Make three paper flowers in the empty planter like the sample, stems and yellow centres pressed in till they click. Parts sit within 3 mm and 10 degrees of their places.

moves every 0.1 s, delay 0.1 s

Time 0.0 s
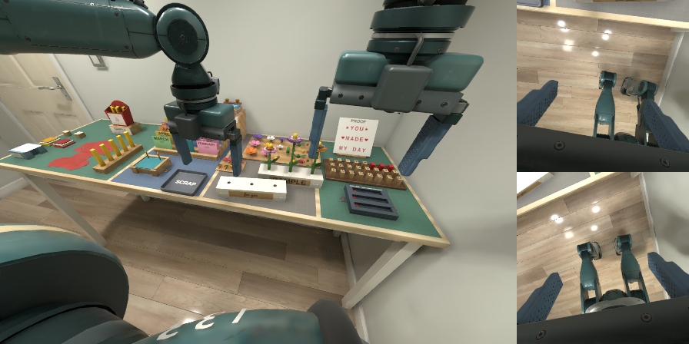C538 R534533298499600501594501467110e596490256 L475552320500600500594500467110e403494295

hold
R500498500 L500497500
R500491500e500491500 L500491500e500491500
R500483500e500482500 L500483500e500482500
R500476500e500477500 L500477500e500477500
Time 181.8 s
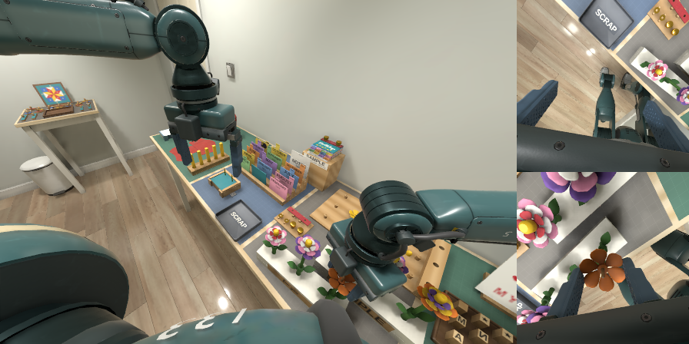C538 R542595282500600500530500405050e613528262 L475552320500600500594500467110e403494295

hold
R500500500500500500510
hold
hold
hold
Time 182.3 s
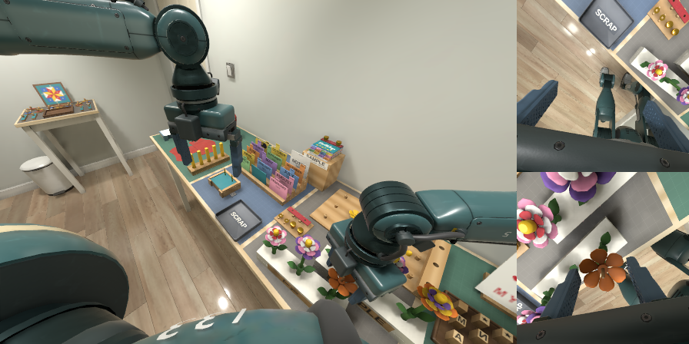C538 R542595282500600500530500405060e613528262 L475552320500600500594500467110e403494295

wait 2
R500488502e500489498
R501476505
R505472516500502500500
R509476527500502501492
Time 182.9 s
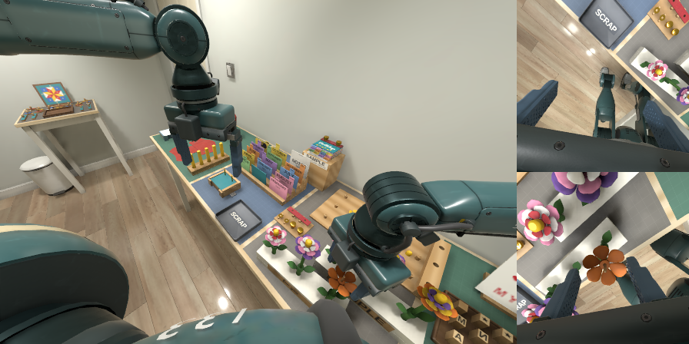C538 R542590283500600500530500405060e613524261 L475552320500600500594500467110e403494295

R515487539500502501500
R519498546500502500500
R522508546500503499500
R524515545500503500500
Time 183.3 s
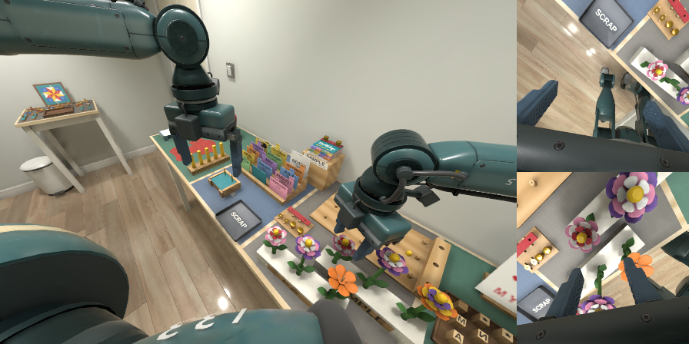C538 R548584298499600500527500404052e613523261 L475552320500600500594500467110e403494295

R526521542500502500500e497511506
R527524539500502500500
R529527537501502500500
R529529535501502500500
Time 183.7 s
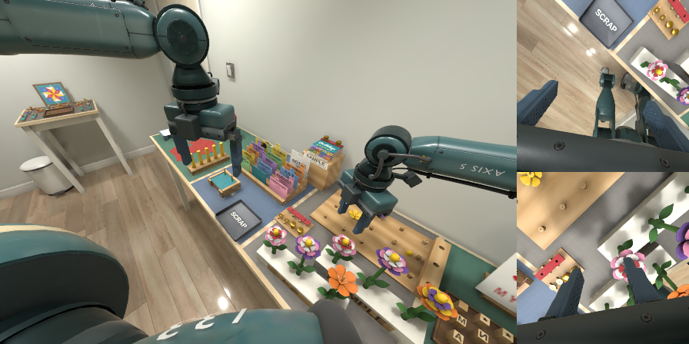C538 R558592316499600499523499403052e611528264 L475552320500600500595500467110e403494295

R530531532501503499500
R531532531
R531532530500502500500
R532532530500503500500
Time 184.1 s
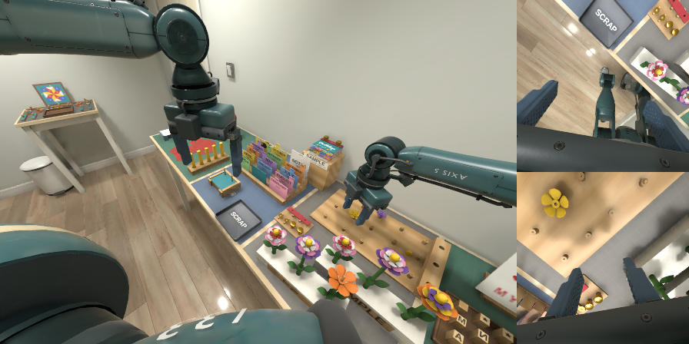C538 R570603329500600499520499402052e608536267 L475552320500600500594500467110e403494295

R532530529
R530527528501502500500
R524521525
R516514520
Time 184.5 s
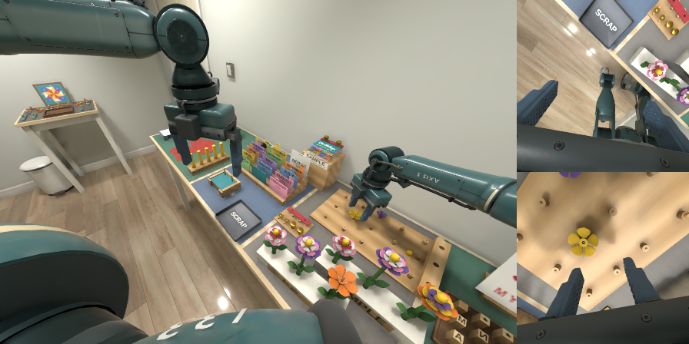C538 R585617343499600499516499401052e602545272 L475552320500600500594500467110e403494295

R508506511
hold
R500500501
hold
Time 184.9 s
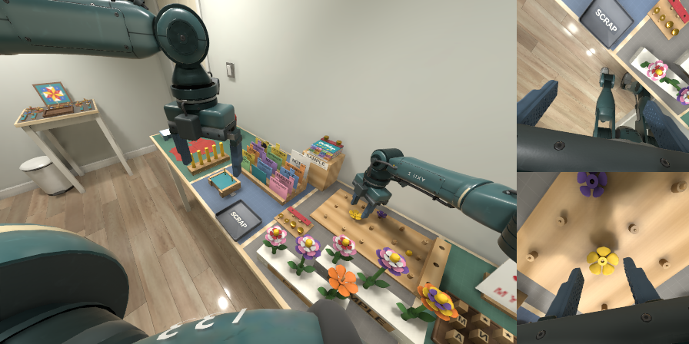C538 R589620348499600499516499401052e596548276 L475552320500600500594500467110e403494295

hold
hold
hold
R500510499500500499500
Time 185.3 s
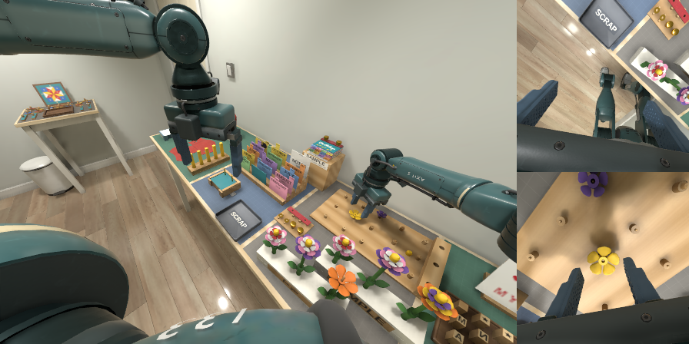C538 R589620349499600500516500401052e596548276 L475552320500600500594500467110e403494295

R499518498501500499500
R499518499
R500511500
R500506500
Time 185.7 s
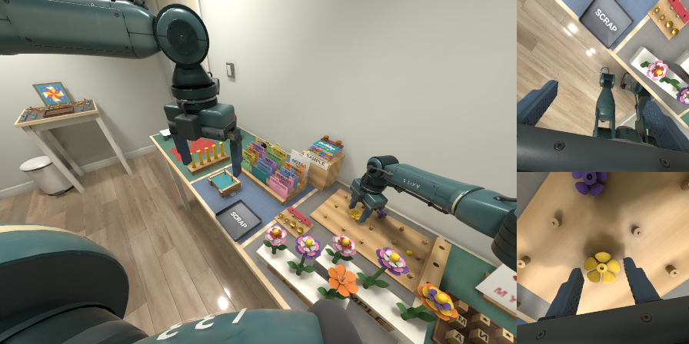C538 R589626348500600500515500401052e595551276 L475552320500600500594500467110e403494295

hold
hold
R500500500500500500497
R500500500500500500496
hold
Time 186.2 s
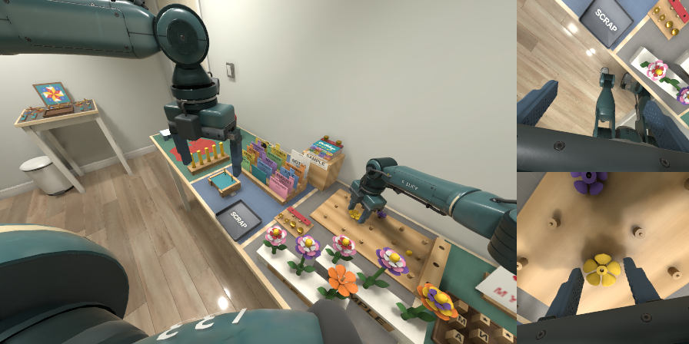C538 R589628348500600500516500401049e595552276 L475552320500600500594500467110e403494295

R500500500500500500497
hold
R500500500500500500497
hold
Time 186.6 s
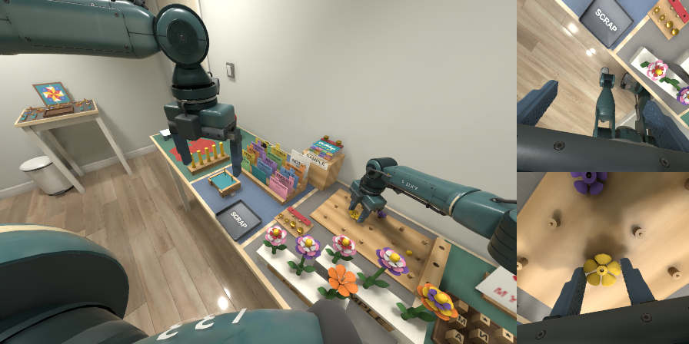C538 R589628348500600500516500401044e595552276 L475552320500600500594500467110e403494295

hold
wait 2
R498488499
R495475496
R486464489
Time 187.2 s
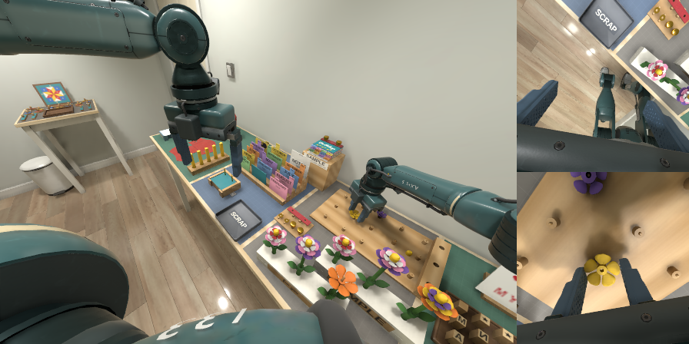C538 R589626348500600500516500401043e596551275 L475552320500600500594500467110e403494295

R477461481
R471461474499499500500e520471487
R469464470499499500500
R468467466
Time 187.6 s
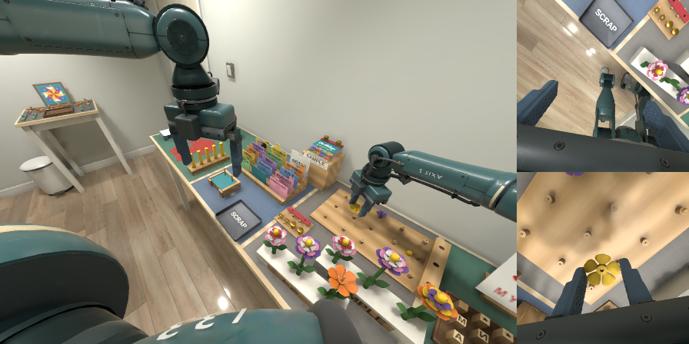C538 R580610341500600501516501401043e604540271 L475552320500600500595500467110e403494295

R468469463
R469471461499499500500
R470474459
R470476457500499501500
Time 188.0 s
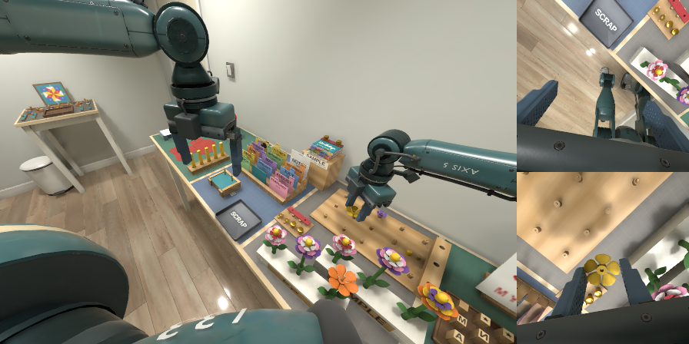C538 R567596325501600501517500402043e610531265 L475552320500600500594500467110e403493295

R472478455500499501500
R474482452
R475485450499499500500e506486490
R478489450e504488492
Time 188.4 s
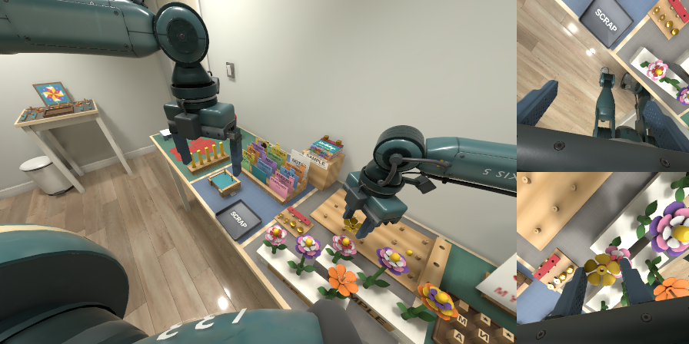C538 R555587306500600501519501402043e614525259 L475552320500600500594500467110e403493295

R481494451e503491493
R486501459
R491505471
R496504486
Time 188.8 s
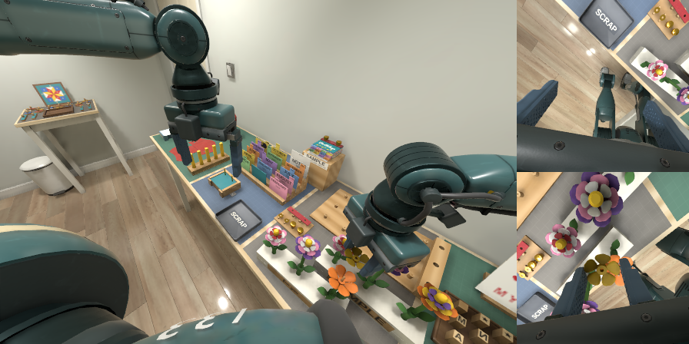C538 R548584288501600501519501402043e616521256 L475552320500600500595500467110e403494295

R499502496
hold
hold
R496501499
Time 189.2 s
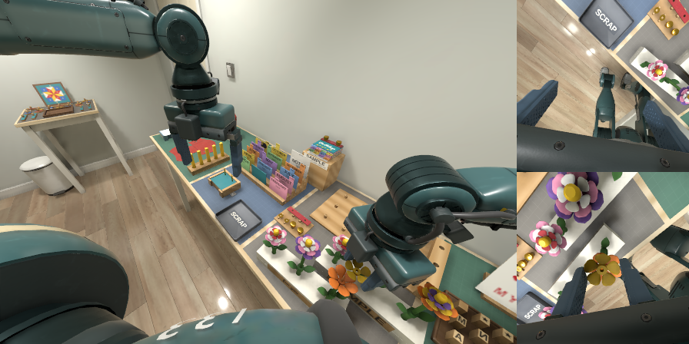C538 R546586282501600501519500402043e616522256 L475552320500600500595500467110e403494295

R493503499
R491505499
R491506499
R493506499
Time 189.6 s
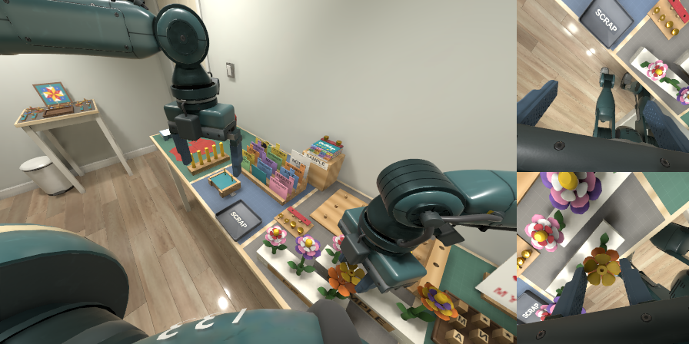C538 R543587282501600500519500402043e614522258 L475552320500600500594500467110e403494295

R495505499
R498504500
hold
R500503500
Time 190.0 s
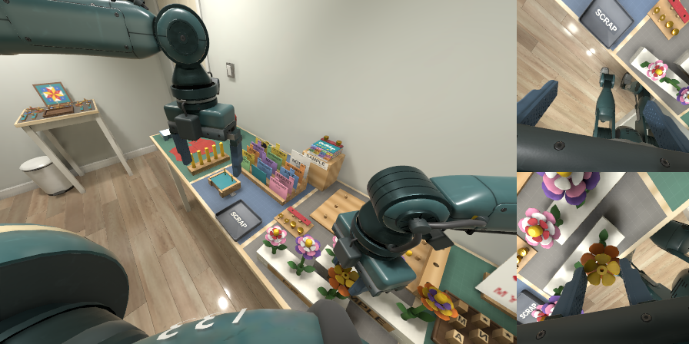C538 R542589282501600500519500402043e613523260 L475552320500600500594500467110e403494295

R500506500
R500508500
R500508500
R500507500
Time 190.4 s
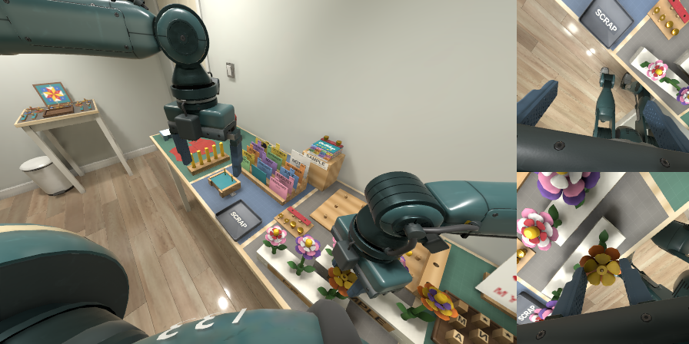C538 R542592282500600500519500402043e613524261 L475552320500600500594500467110e403494295

R500505500
R500503500
hold
hold
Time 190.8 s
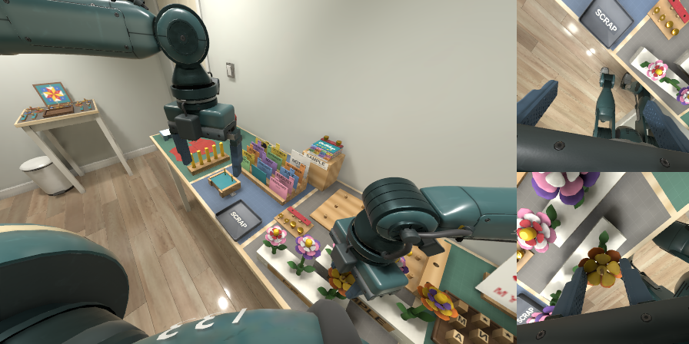C538 R542593282500600500519500402043e613526261 L475552320500600500594500467110e403494295

hold
R500500500500499500508
hold
hold
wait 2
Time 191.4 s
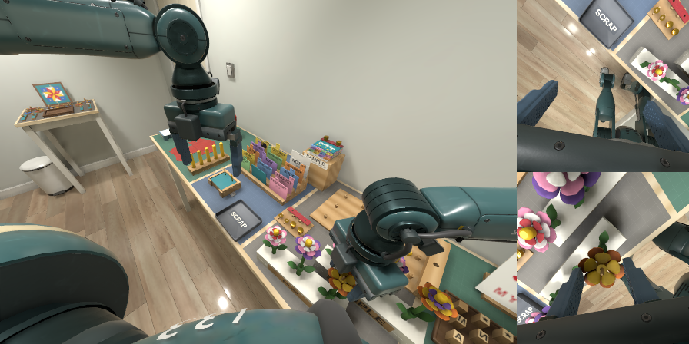C538 R542593282500600500520500402051e613526261 L475552320500600500594500467110e403494295

hold
R501488501
R503476505500498500500
R510472517500495499500
R518476528500493498490e501488494
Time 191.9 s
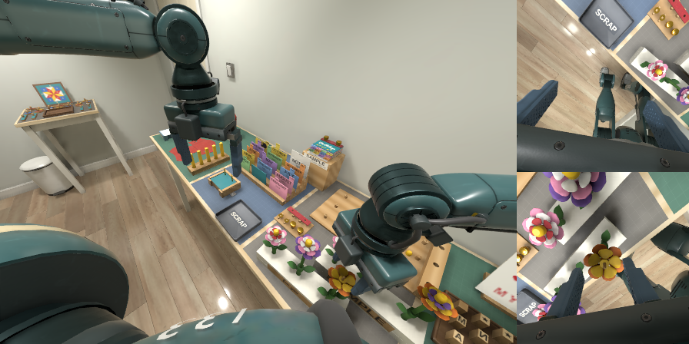C538 R543587283501600500522500403051e613523260 L475552320500600500594500467110e403494295

R526486538500492498500e503494494
R532496542501492497500e503500496
R535504543501492497500
R536508542501491498500
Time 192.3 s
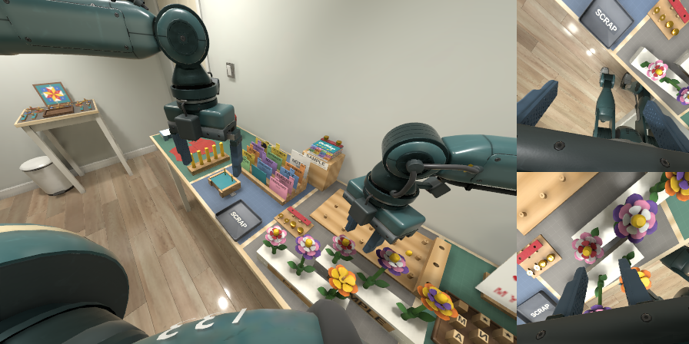C538 R554582300504600501533500406041e614521258 L475552320500600500594500467110e403494295

R536513540501491498500
R537517539502491498500
R537519538502491497500
R538521536502492497500
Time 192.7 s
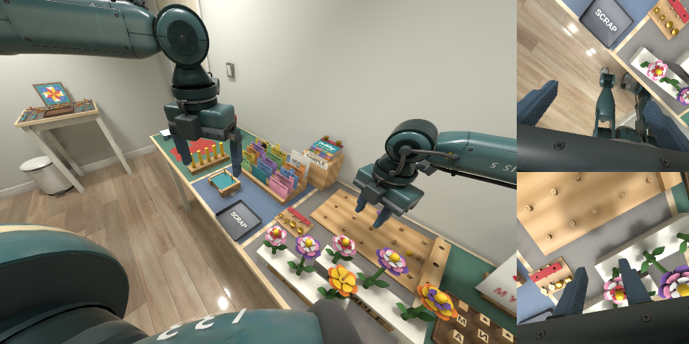C538 R570588317506600503546500411041e615526258 L475552320500600500594500467110e403494295

R538523534502492498500
R539525533502491498500
R539527532502491498500
R538528531502491498500
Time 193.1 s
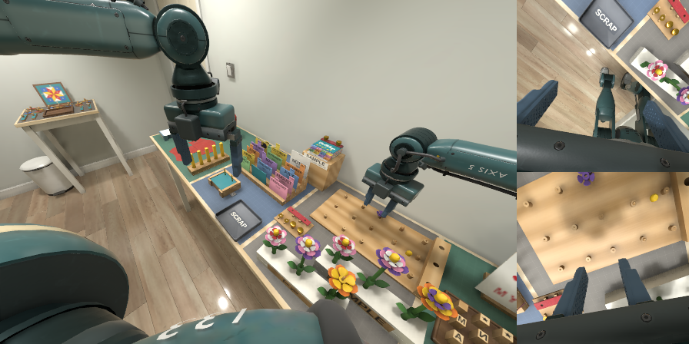C538 R587597331509599506556500417041e614532260 L475552320500600500594500467110e403494295

R539529529502491497500
R538530527502491497500
R537532525502491498500
R534532522502492498500
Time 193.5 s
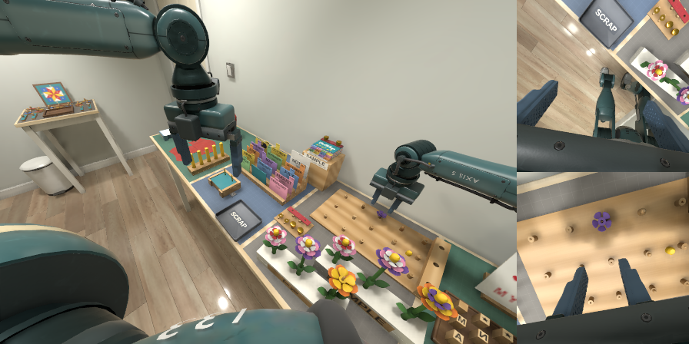C538 R603610343511599509566499425041e611539265 L475552320500600500594500467110e403494295

R527528516502495499500
R518522511
R508513506
hold
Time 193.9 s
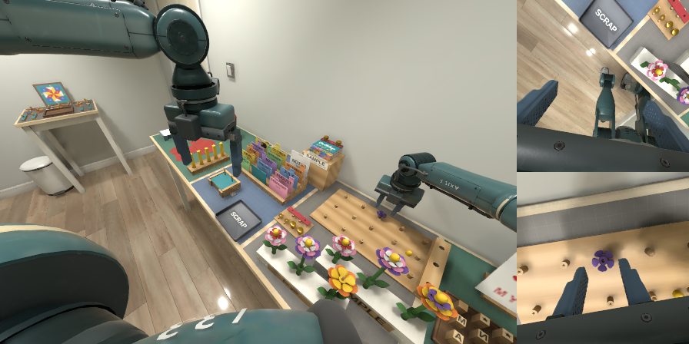C538 R614621349511599511571500429041e604548270 L475552320500600500594500467110e403494295

hold
hold
R501510501501500499500
R501520501501501499500
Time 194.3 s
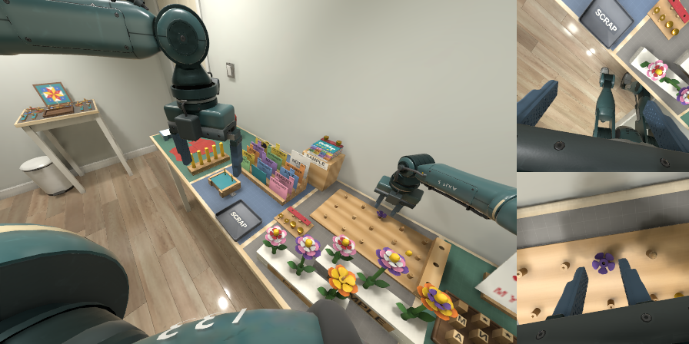C538 R614621350512599512571500429041e604548270 L475552320500600500594500467110e403494295

R500520500
R500512501
R500505501
R500502500
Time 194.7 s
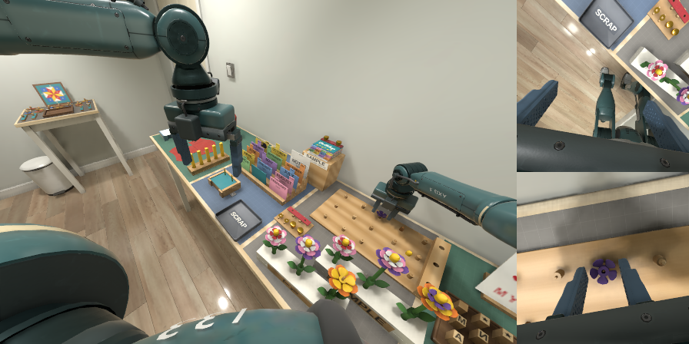C538 R614628350513598512570500429041e602552271 L475552320500600500594500467110e403494295

hold
R500500499500500500497
R500500500500500500496
hold
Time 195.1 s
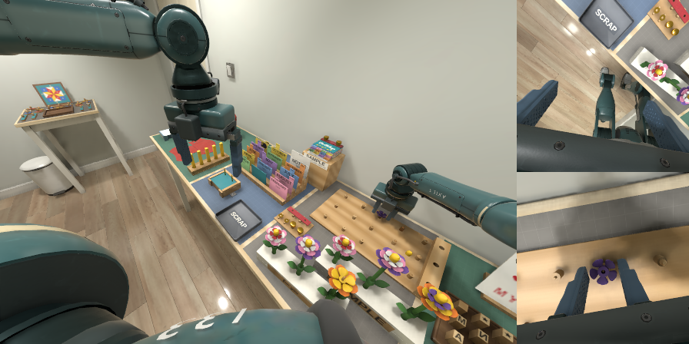C538 R614629350513598512570500429037e601553271 L475552320500600500594500467110e403494295

R500500500500500500497
hold
R500500500500500500497
hold
